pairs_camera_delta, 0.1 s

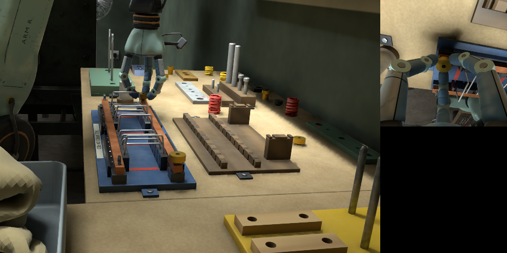R -109 -80 1064, -6 95 30, -10 29 -95, 24, tips 0 -19 146, 18 9 146, -18 10 146. Base. Camera 304, 7 -95 -30

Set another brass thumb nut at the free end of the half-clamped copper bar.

position x=+0 y=+0 z=+0 rotation rx=+0.1 ry=-1.9 rz=-0.6 grip=+1 thumb thumb_x=+0 thumb_y=+0 thumb_z=+0 index index_x=+0 index_y=+0 index_z=+0 middle middle_x=+0 middle_y=+0 middle_z=+0 | base forward=+0 left=+0 turn_left=+0.0
